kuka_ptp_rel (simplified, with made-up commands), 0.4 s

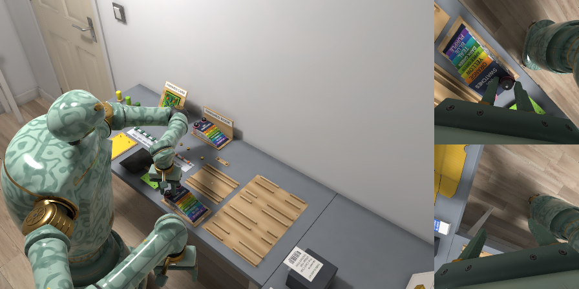R joints 125 65 -100 118 -117 116 -77, 453 -304 159, 0 -1 -100, -100 -1 0, 88. L joints 85 29 -76 131 128 -131 -130, 367 87 59, 1 0 -100, -99 11 -1, 33. Torso joints 212. Base. Camera 580 -791 1096, -2 74 -67, 100 3 0

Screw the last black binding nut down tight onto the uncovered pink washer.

L: PTP_REL {A1 5.59, A2 0.28, A3 0.38, A4 0.64, A5 5.37, A6 1.14, A7 1.94}
L: GRIP(37.5)
